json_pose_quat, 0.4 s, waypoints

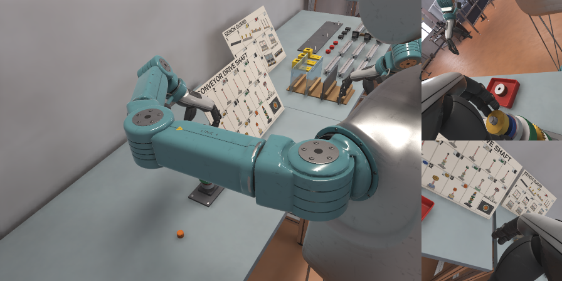R 404 -339 213, 0 0 -100, 100 0 0, 96, tips 15 -12 123, 21 106 124, 4 106 125. L 531 162 244, 0 0 -100, 27 96 1, 40, tips 15 -19 125, 24 -75 126, 6 -74 125. Base. Camera -194 554 844, 69 -39 -61, -54 -84 -6
{"right": {"position": [0.404, -0.339, 0.213], "rotation": [0.001, -0.707, -0.707, 0.000], "gripper": 0.096, "thumb": [0.015, -0.012, 0.123], "index": [0.021, 0.106, 0.124], "middle": [0.004, 0.106, 0.125]}, "left": {"position": [0.531, 0.162, 0.244], "rotation": [0.001, 0.135, 0.991, 0.002], "gripper": 0.040, "thumb": [0.015, -0.019, 0.125], "index": [0.024, -0.075, 0.126], "middle": [0.006, -0.074, 0.125]}, "base": [0.000, 0.000, 0.000]}

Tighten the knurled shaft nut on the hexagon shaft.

{"right": {"position": [0.404, -0.338, 0.213]}, "left": {"position": [0.530, 0.162, 0.244], "rotation": [0.001, -0.229, 0.973, 0.002]}}
